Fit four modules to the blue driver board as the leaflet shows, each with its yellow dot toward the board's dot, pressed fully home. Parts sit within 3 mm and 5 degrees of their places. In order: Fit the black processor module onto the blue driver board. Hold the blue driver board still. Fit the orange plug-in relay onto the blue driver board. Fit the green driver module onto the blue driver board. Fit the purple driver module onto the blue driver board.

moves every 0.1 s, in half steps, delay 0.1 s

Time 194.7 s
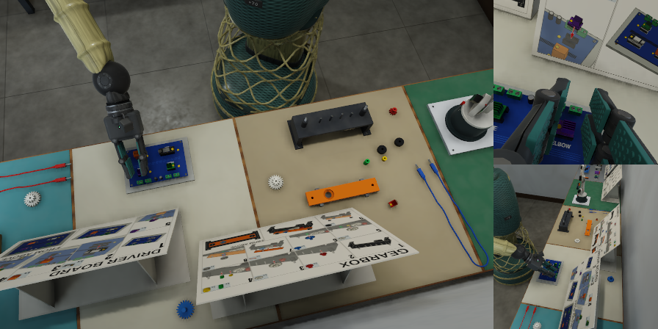C569 R429710329517560422402500479025e373615467

R493420536501500502540e552402549
R489414548501500502540e555402564
R488422554500500500540e560406568
R490436550500500500540e557418560
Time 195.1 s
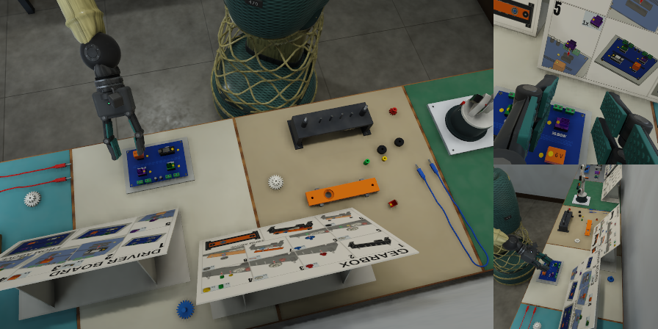C569 R427691340517559421402500479072e384595480

R493454543503500501540e547438548
R494478531503500501532e524468532
R496498519e505490518
R498504508e499498506
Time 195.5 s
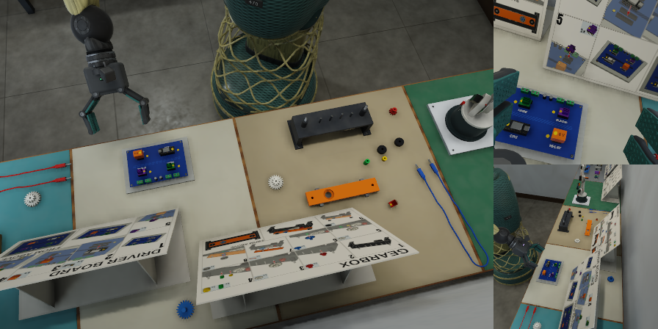C569 R425687346517560422402500479112e388588488

Re502498499
hold
hold
hold
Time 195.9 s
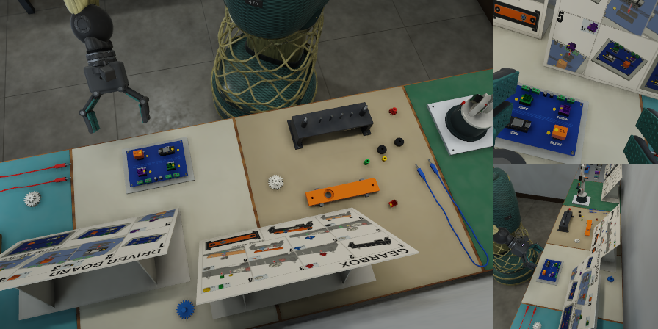C569 R425687346517560422402500479112e388588488

hold
hold
hold
hold
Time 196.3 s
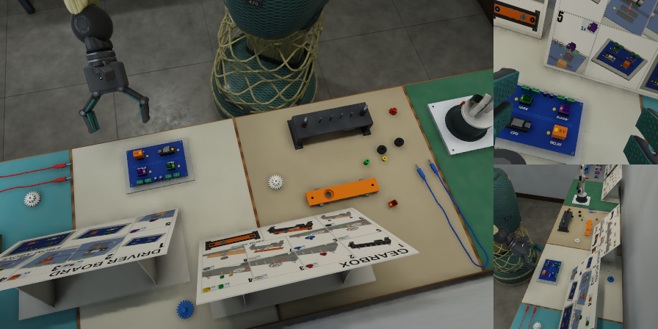C569 R425687346517560422402500479112e388587488

hold
hold
hold
hold
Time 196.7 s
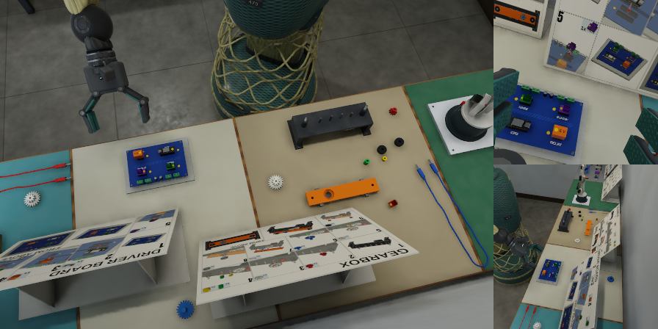C569 R425687346517560422402500479112e388587488

done
